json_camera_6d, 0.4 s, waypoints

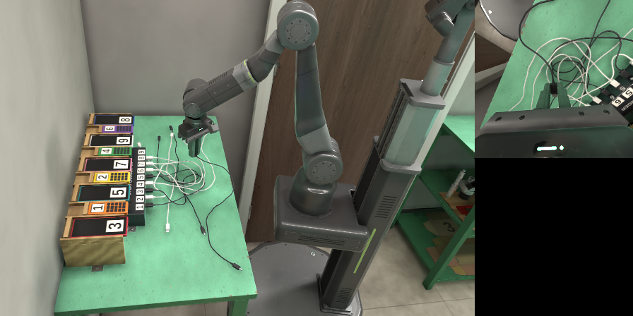R -146 -20 1324, -11 78 61, -67 40 -63, 13. Camera 895, 11 -79 -61
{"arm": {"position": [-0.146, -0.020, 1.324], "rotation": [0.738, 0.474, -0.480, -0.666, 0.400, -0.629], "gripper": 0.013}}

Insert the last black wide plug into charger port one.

{"arm": {"position": [-0.167, 0.053, 1.242], "rotation": [0.951, 0.258, -0.172, -0.292, 0.556, -0.778], "gripper": 0.000}}
